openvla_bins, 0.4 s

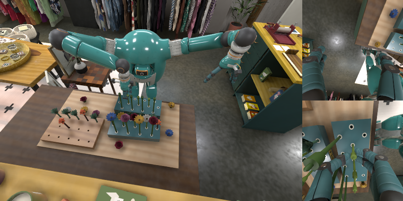R -149 -30 878, -3 60 80, 16 -79 60, 10, tips 0 -14 145, 12 14 146, -12 13 146. L 363 -108 738, -5 61 79, -100 3 -8, 126, tips 0 75 145, 12 -74 147, -12 -74 147. Base. Camera 823, 5 -61 -79

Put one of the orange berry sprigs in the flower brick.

127 108 100 128 128 128 67 128 118 128 128 137 128 128 137 128 128 128 128 128 128 128 255 128 128 128 128 128 128 128 128 128 128 128 128
